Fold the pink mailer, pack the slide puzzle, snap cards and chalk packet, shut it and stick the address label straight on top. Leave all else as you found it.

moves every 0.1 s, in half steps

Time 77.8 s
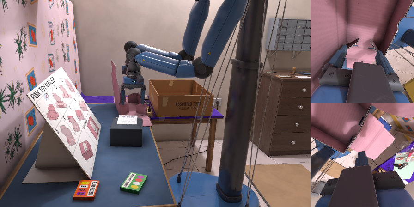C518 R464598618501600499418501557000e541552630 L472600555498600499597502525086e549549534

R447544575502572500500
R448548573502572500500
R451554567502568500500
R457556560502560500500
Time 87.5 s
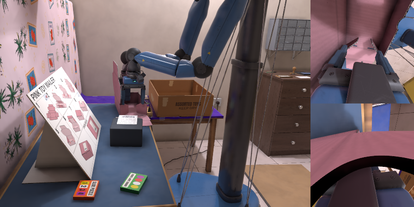C518 R461607602498600502474497597030e537551625 L472601555499600500597501525086e549549534

R495430493493500496500
R496444489
R500474480
R501502474
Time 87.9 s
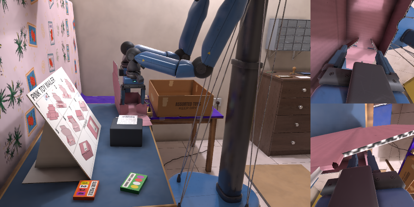C518 R462597599499600500474500597030e536551624 L472601555499600500597501525086e549549534

R498524481
R495534493
R494524499
hold
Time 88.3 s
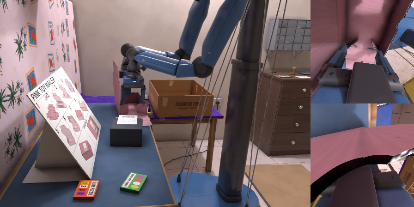C518 R462599597499600501475499597030e536550624 L472601555499600500597501525086e549549534

hold
hold
R496518501498500498506 L500528498
R498500502 L500498498
R499482506 L503466495500494498460
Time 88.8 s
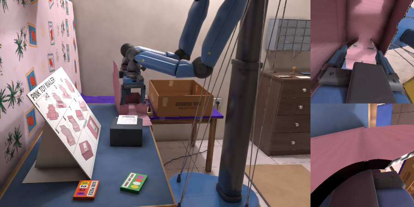C518 R462599597500600501475499597030e536551624 L473600555500600500597500525086e549549534

R502480521 L510458484500474500460
R507494532498498502500 L523472470500454502460
R510518522 L531492462500444502500
R505536507 L529504459500442502460
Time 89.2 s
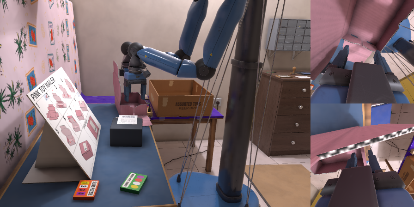C518 R462598602500600500474500596036e538551626 L476594550499600500585501553068e553551531

R500544500 L523510460502442500460
R498544500500500500464 L519514459502442500460
R498528500 L521514457500442500460
L521512457500442500460
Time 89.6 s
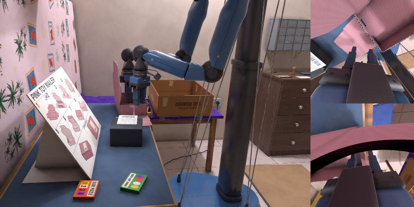C518 R462607602500600500474500596036e539552626 L481596540498600500553501584028e561552528

R502500500 L521512459500442500472
R502500500 L521512459500442498500
L519512457500442498500
L517514457500442498500
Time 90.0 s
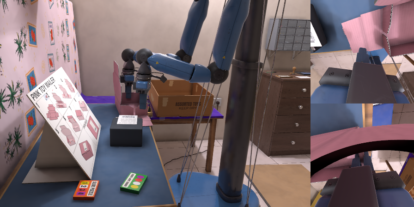C518 R462607602500600500474500596013e539552626 L486599531499600500511500599000e565553527

L517514457500442498500
L519512459500442500500
L519514459500442500500
L518512461500446498500
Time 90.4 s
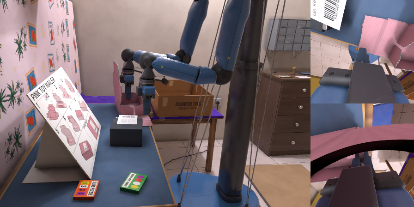C518 R462607602500600500474500596013e539552626 L490602522499600500466500594000e570554526

L511508476500468498500
L504504493498490500500
hold
L500500500500500500500
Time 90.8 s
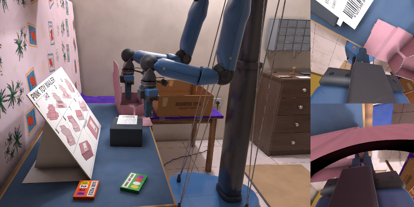C518 R462607602500600500474500596013e539552626 L492603519500600500453500588000e571554525

hold
R498500500
R490500498500494500500
R478500495500488500500
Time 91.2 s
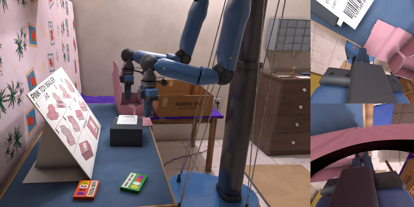C518 R461607602500600500472500596013e538551626 L492603518500600500453500588000e571554525

R465500491500480500500
R458500487502474500500
R462500488502476500500
R473500492500484500517 L500500500
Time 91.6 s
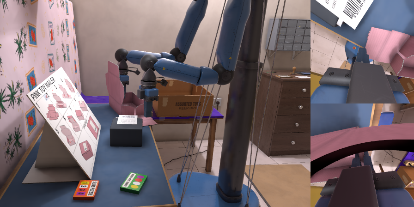C518 R453607599500600500456500590013e530549623 L492603519500600500453500588000e571554525

R486500497500492500500
hold
hold
hold
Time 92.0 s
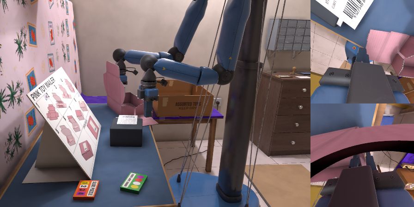C518 R451607599500600500453500588030e528548623 L492603519500600500453500588000e571554525

hold
hold
hold
R500494500
R500456500
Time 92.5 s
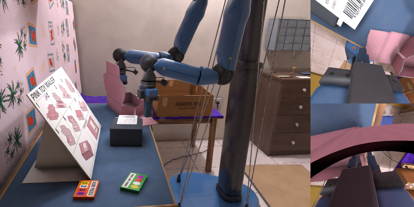C518 R452605599500600500453500588030e528548623 L492603519500600500453500588000e571554525

R500424500
R500444500
hold
R500498500
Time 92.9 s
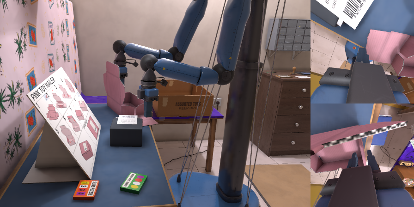C518 R452595599500600500453500588030e527548622 L492603519500600500453500588000e571554525

hold
hold
hold
R502498500
R506496501
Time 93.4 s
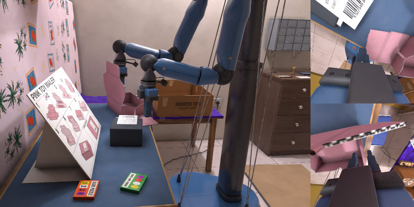C518 R452595599500600500453500588030e527548622 L492603519500600500453500588000e571554525

R506496501
hold
hold
R501498494500500500514
R508494471
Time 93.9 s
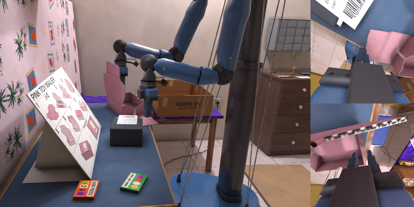C518 R452595599500600500453500588030e528548622 L492603519500600500453500588000e571554525

R515492450 L502504500
R515504446 L502528500
R511522455500498500500 L502550500
R505548477 L502550500
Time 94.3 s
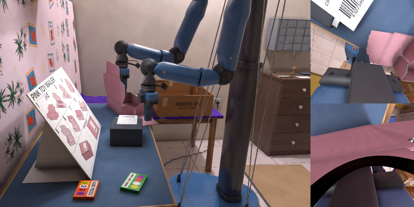C518 R455596588500600501452499588044e528548619 L492609519500600500453500588000e571554525

R501568494 L500538500
R502576500 L500520500
R500574500
R500556500
